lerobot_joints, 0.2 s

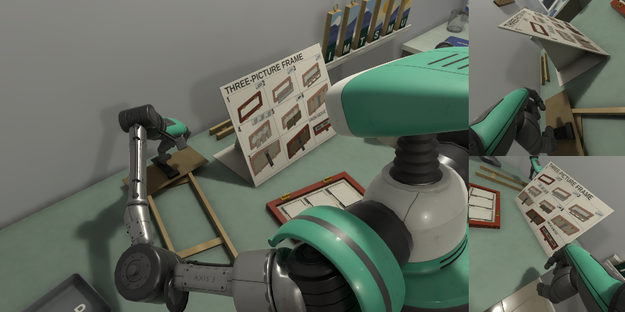R joints -3 54 53 112 95 -101 -32, 378 -448 94, -6 10 -99, 79 61 2, 18, tips 15 24 124, 15 70 126, 7 44 74, -10 40 66, -22 40 59. L joints 78 37 -45 85 82 -75 -41, 638 131 82, 19 0 -98, -31 95 -6, 20, tips 17 -22 106, 17 -70 107, 6 -43 73, -10 -41 65, -21 -39 59. Torso joints 142. Base. Camera -72 518 743, 59 -49 -64, -64 -77 0
{"right_j1.pos": -3.0, "right_j2.pos": 54.4, "right_j3.pos": 53.1, "right_j4.pos": 111.6, "right_j5.pos": 95.3, "right_j6.pos": -101.2, "right_j7.pos": -31.8, "right_grip.pos": 19, "right_thumb_x.pos": 15.1, "right_thumb_y.pos": 23.9, "right_thumb_z.pos": 124.4, "right_index_x.pos": 15.1, "right_index_y.pos": 69.7, "right_index_z.pos": 125.6, "right_middle_x.pos": 6.5, "right_middle_y.pos": 43.7, "right_middle_z.pos": 73.9, "right_ring_x.pos": -9.8, "right_ring_y.pos": 39.9, "right_ring_z.pos": 66.1, "right_little_x.pos": -21.6, "right_little_y.pos": 39.6, "right_little_z.pos": 59.2, "left_j1.pos": 78.1, "left_j2.pos": 37.4, "left_j3.pos": -45.4, "left_j4.pos": 84.5, "left_j5.pos": 82.0, "left_j6.pos": -75.3, "left_j7.pos": -40.7, "left_grip.pos": 21, "left_thumb_x.pos": 16.5, "left_thumb_y.pos": -22.0, "left_thumb_z.pos": 105.8, "left_index_x.pos": 16.9, "left_index_y.pos": -70.3, "left_index_z.pos": 107.0, "left_middle_x.pos": 6.2, "left_middle_y.pos": -43.3, "left_middle_z.pos": 73.3, "left_ring_x.pos": -9.7, "left_ring_y.pos": -40.5, "left_ring_z.pos": 65.3, "left_little_x.pos": -21.3, "left_little_y.pos": -38.7, "left_little_z.pos": 59.4, "t1.pos": 141.8, "forward.pos": 0.0, "left.pos": 0.0, "turn_left.pos": 0.0}

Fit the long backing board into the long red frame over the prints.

{"right_j1.pos": -3.0, "right_j2.pos": 54.3, "right_j3.pos": 53.2, "right_j4.pos": 111.5, "right_j5.pos": 95.6, "right_j6.pos": -101.6, "right_j7.pos": -32.5, "right_grip.pos": 18, "right_thumb_x.pos": 15.2, "right_thumb_y.pos": 23.9, "right_thumb_z.pos": 124.5, "right_index_x.pos": 15.1, "right_index_y.pos": 69.6, "right_index_z.pos": 125.4, "right_middle_x.pos": 6.5, "right_middle_y.pos": 43.9, "right_middle_z.pos": 74.0, "right_ring_x.pos": -9.9, "right_ring_y.pos": 39.8, "right_ring_z.pos": 66.1, "right_little_x.pos": -21.4, "right_little_y.pos": 39.6, "right_little_z.pos": 59.3, "left_j1.pos": 76.6, "left_j2.pos": 37.7, "left_j3.pos": -45.3, "left_j4.pos": 82.3, "left_j5.pos": 83.0, "left_j6.pos": -73.7, "left_j7.pos": -57.8, "left_grip.pos": 23, "left_thumb_x.pos": 16.5, "left_thumb_y.pos": -20.5, "left_thumb_z.pos": 106.2, "left_index_x.pos": 16.8, "left_index_y.pos": -72.0, "left_index_z.pos": 107.4, "left_middle_x.pos": 6.3, "left_middle_y.pos": -43.4, "left_middle_z.pos": 74.1, "left_ring_x.pos": -9.7, "left_ring_y.pos": -40.2, "left_ring_z.pos": 66.0, "left_little_x.pos": -21.1, "left_little_y.pos": -38.5, "left_little_z.pos": 59.3, "t1.pos": 141.8, "forward.pos": -0.1, "left.pos": 0.0, "turn_left.pos": 0.0}
